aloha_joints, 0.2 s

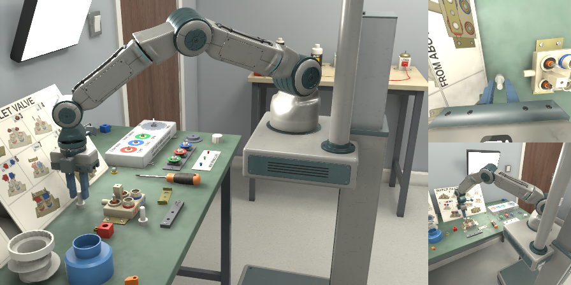R joints -48 62 -18 67 20 54 115, 561 412 41, -2 1 -100, -100 -5 1, 23. Torso joints 547. Base. Camera -77 1350 603, 26 -90 -36, -96 -28 0
[-0.844, 1.082, -0.307, 1.172, 0.355, 0.945, 2.006, 0.21, 0.547, 0.000, 0.000, 0.000]

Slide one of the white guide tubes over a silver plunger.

[-0.843, 1.094, -0.304, 1.170, 0.357, 0.935, 2.005, 0.21, 0.547, 0.000, 0.000, 0.000]
